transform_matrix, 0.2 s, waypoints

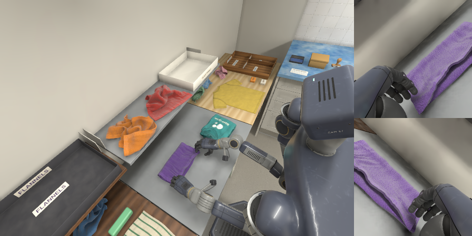R 446 -125 44, 35 10 -93, 90 24 37, 44, tips 15 17 124, 21 76 125, 4 77 125, -13 77 122, -28 79 110. L 446 117 44, 36 -9 -93, -90 24 -37, 44, tips 15 -18 124, 21 -77 125, 4 -77 125, -12 -77 122, -28 -79 109. Base. Camera 181 430 978, 43 -56 -71, -84 -54 -8
right matrix: -0.259 0.899 0.354 0.446 0.966 0.241 0.095 -0.125 0.000 0.367 -0.930 0.044; gripper: 0.044; thumb: 0.015 0.017 0.124; index: 0.021 0.076 0.125; middle: 0.004 0.077 0.125; ring: -0.013 0.077 0.122; little: -0.028 0.079 0.110
left matrix: -0.254 -0.899 0.356 0.446 -0.967 0.237 -0.092 0.117 -0.002 -0.368 -0.930 0.044; gripper: 0.044; thumb: 0.015 -0.018 0.124; index: 0.021 -0.077 0.125; middle: 0.004 -0.077 0.125; ring: -0.012 -0.077 0.122; little: -0.028 -0.079 0.109
base: 0.000 0.000 0.000

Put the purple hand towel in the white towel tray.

right matrix: -0.260 0.932 0.253 0.427 0.966 0.251 0.066 -0.125 -0.002 0.261 -0.965 0.066; gripper: 0.060; thumb: 0.015 0.010 0.124; index: 0.021 0.084 0.125; middle: 0.004 0.084 0.125; ring: -0.013 0.085 0.122; little: -0.028 0.086 0.109
left matrix: -0.254 -0.933 0.254 0.427 -0.967 0.245 -0.066 0.117 0.000 -0.263 -0.965 0.066; gripper: 0.060; thumb: 0.015 -0.010 0.124; index: 0.021 -0.084 0.125; middle: 0.004 -0.085 0.125; ring: -0.012 -0.085 0.122; little: -0.028 -0.087 0.109
